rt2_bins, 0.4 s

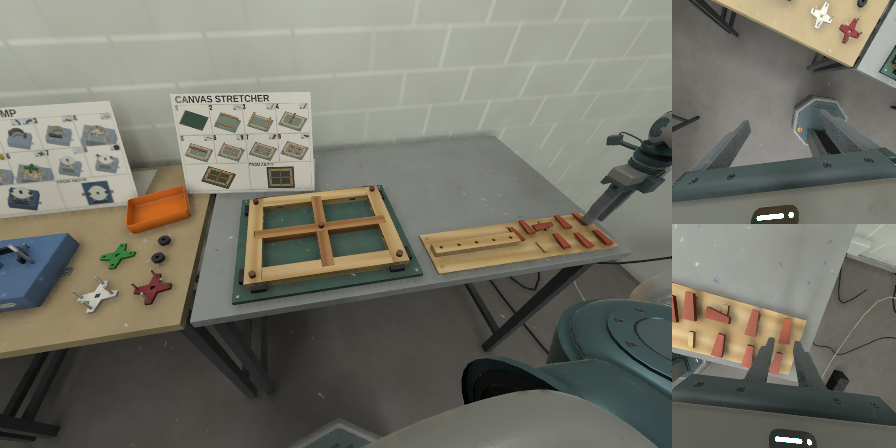R 305 -917 38, 0 0 -100, -14 -99 0, 36. L 340 432 302, 0 0 -100, 28 -96 0, 128. Base. Head -25 46. Camera 126 -35 565, 63 -29 -72, -42 -91 0

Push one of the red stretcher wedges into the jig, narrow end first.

0 127 129 113 128 128 128 184 128 128 128 128 128 128 0 128 128 128 128 128
